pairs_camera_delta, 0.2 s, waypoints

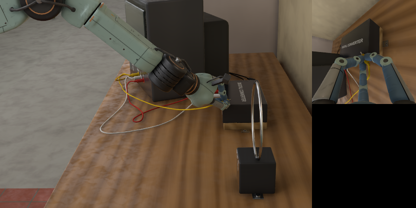R 194 -11 1335, 66 27 70, -35 94 -3, 4, tips 0 -7 144, 11 3 146, -11 3 146. Base. Camera 569, -6 -93 -35

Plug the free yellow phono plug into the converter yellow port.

position x=+0 y=+4 z=+1 rotation rx=+1.9 ry=+0.8 rz=-1.8 grip=-4 thumb thumb_x=+0 thumb_y=+2 thumb_z=-1 index index_x=-10 index_y=-3 index_z=-5 middle middle_x=+10 middle_y=-3 middle_z=-5 | base forward=+0 left=+0 turn_left=+0.0
